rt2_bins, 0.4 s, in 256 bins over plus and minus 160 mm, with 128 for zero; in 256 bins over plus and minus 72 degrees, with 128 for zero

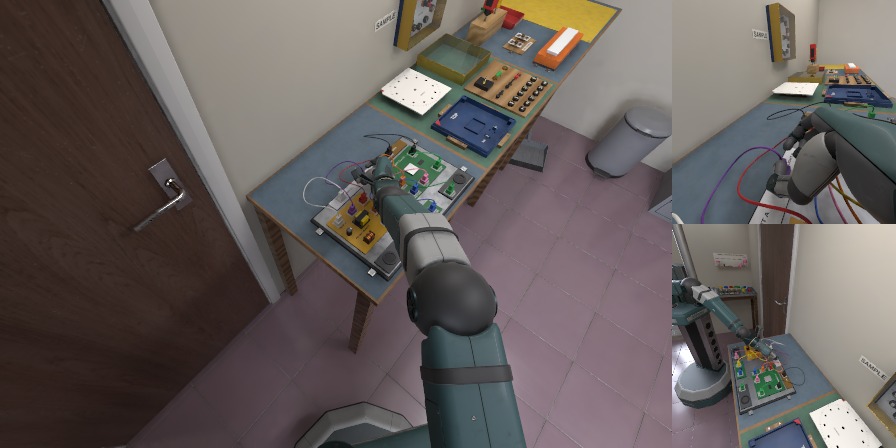R 163 821 39, -41 60 -69, 78 62 8, 9, tips 17 30 107, 17 65 108, 6 44 74. Base. Head 77 58. Camera -45 240 742, 11 51 -85, 98 -22 0

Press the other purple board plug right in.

0 144 101 166 127 128 125 165 127 116 130 127 140 130 128 128 128 128 128 128 128 128
